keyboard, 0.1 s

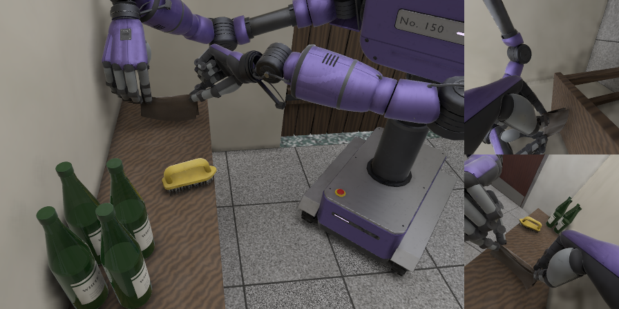R -293 620 1010, 1 100 0, 10 0 -99, 0, tips 26 69 218, 38 91 220, 7 89 218, -22 88 213, -48 92 191. L -124 625 1027, -82 56 -5, 8 3 -100, 0, tips 27 -70 216, 29 -96 218, 12 -79 109, -18 -75 98, -39 -73 89. Camera 748, 0 66 75, 100 0 0

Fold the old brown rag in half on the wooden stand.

L> thumb 0 2 1 index 0 -2 1
